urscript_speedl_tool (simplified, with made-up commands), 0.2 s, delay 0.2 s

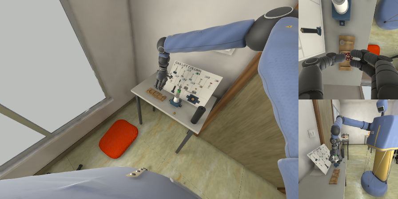R 102 583 669, 0 100 0, -65 1 -76, 10, tips 0 -18 159, 15 14 160, -15 15 160. Base. Camera 716, 0 74 67, 100 0 0

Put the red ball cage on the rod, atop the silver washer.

speedl(in_tool([0.172, -0.036, -0.126, 0.00, 0.00, 0.00]), a=5)
rq_move(255)
set_thumb([0.000, 0.000, 0.000])
set_index([0.000, 0.000, 0.000])
set_middle([0.000, 0.000, 0.000])
set_base([0.000, 0.000, 0.00])
